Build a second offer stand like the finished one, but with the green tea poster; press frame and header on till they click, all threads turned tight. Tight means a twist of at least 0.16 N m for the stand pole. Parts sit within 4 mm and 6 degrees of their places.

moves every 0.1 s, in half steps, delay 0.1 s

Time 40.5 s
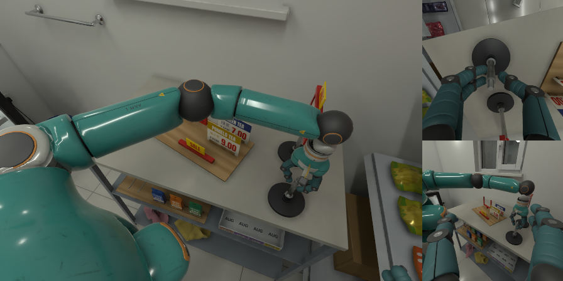C549 R539583252475507597596492525126t500425646i512574647m488574647e526630149 L561639326501600500416500555018t500518646i512483646m488483646e488580344

hold
L498498499t500496500i500503500m500504500
L498496499t500495500i500504500
L500496500500502500500t500495500i500504500m500504500
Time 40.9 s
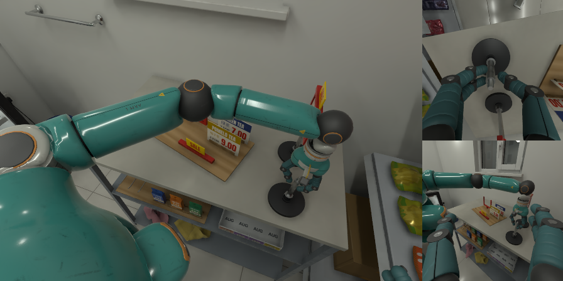C549 R539583252475507597596492525126t500425646i512574647m488574647e526630149 L561639326500600500416500554016t500517646i512484646m488484646e488580344

L500500500500504500500t500495500i500504500m500505500
L500500500500508500500i500504500m500505500
L500500500500518500500t500497498i500502499m500502499
L502502501500554500500t500490495i500506497m500507496
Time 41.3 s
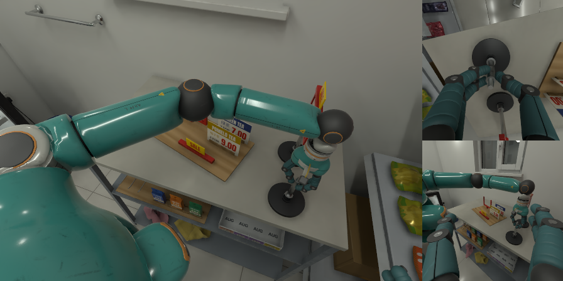C549 R539583252475507597596492525126t500425646i512574647m488574647e526630149 L561639326500600500420500560008t500512646i512489646m488487647e488579344

L503502503499590502500t500484492i500510495m500512494
L503502503499604502500t500484492i500510496
L503502500499608502500t500488494i500507497m500509496
L504502498500610503500t500487494i500507497m500510496
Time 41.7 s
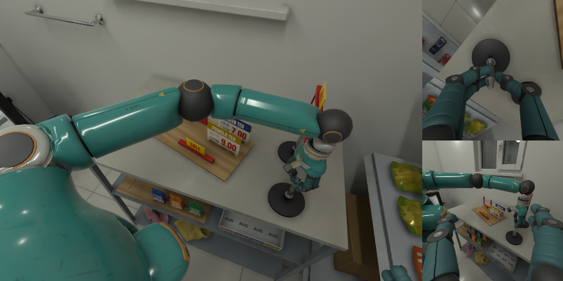C549 R539583253475507597596492525126t500425646i512574647m488574647e526630149 L561639326501600500471501596004t500510644i512491645m488488646e488580344

L504502498500610503500t500488495i500506498
L504502495499610502500t500486493i500507497m500511496
L504504495499610502500t500484492i500509496m500513495
L502504494500608500500t500482490i500511495m500514494
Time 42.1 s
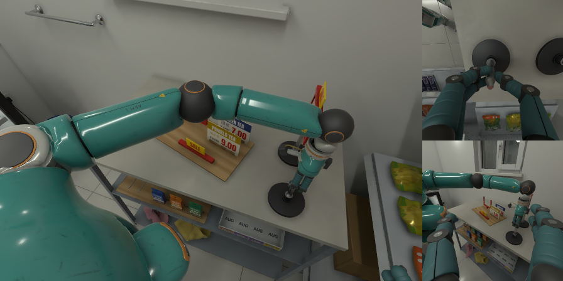C549 R539583253475507597596492525126t500425646i512574647m488574647e526630149 L562639326500600500551500586004t500510644i512491645m488488645e489580343

L502502494502610501500t500482491
L501502493500610503500i500510496
L501502493500608503500
L498502493499608502500
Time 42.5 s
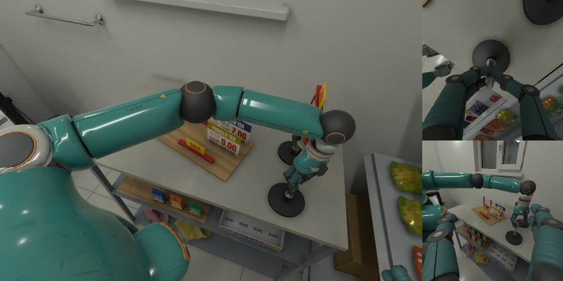C549 R539583253475507597596492525126t500425646i512574647m488574647e526630149 L563639326501600500598499521003t500510644i512491645m488488645e489580342

L498502493499610502500
L498504493500610503500
L497504495500610503500
L494502495500610503500
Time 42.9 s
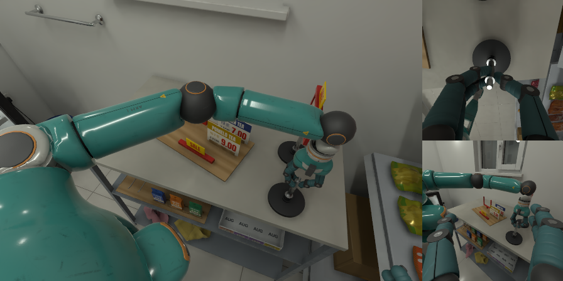C549 R539583253475507597596492525126t500425646i512574647m488574647e526630149 L563639325501600500581499442003t500510644i512491645m488488645e490580342

L495502496500608503500
L494504498500608503500
L494502498500610503500
L494502500500608503500
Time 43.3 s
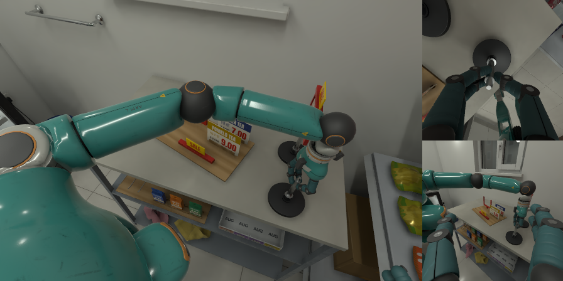C549 R539583252475507597596492525126t500425646i512574647m488574647e526630149 L562639324501600500512500401003t500509644i512491645m488488646e489579342

L494504500500608503500
L496504502499610502500t500486493i500509497m500513495
L496502502497610503500t500485492i500510496m500515494
L497502503500608503500t500484491
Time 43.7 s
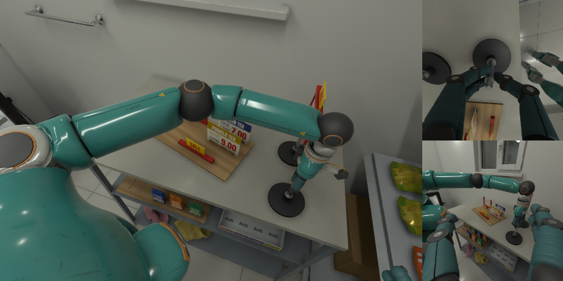C549 R539582252475507597596492525126t500425646i512574647m488574647e526630149 L561639324501600500435501424003t500509644i512491645m488487646e489579343

L499504504500608503500t500483491i500512495m500517493
L499504504500608503500i500511495
L500502503500602503500
L500502503499562502500
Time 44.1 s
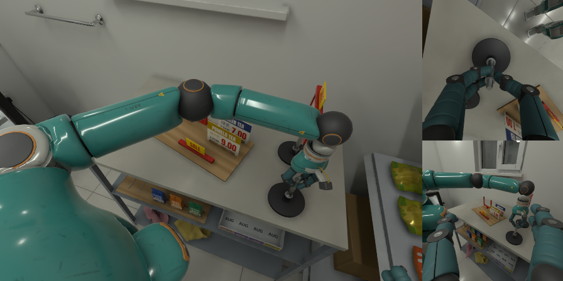C549 R539583252475507597596492525126t500425646i512574647m488574647e526630149 L561640325501600500400501495003t500509644i512491645m488488646e488579344

L502502501500522500500
hold
hold
L501502498500496500500t500487494i500508497m500512495
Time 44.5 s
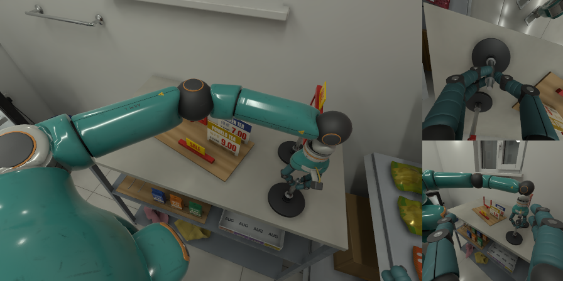C549 R539583252475507597596492525126t500425646i512574647m488574647e526630149 L561640325501600500401501514003t500509644i512491645m488488646e488579344

L501502498500488500500t500495498i500503499m500504499
L501502498500450500500t500501500i500499500m500499500
L501502498500410500500t500502500i500498500m500498500
L501502498500392497500t500503500i500496500m500497500
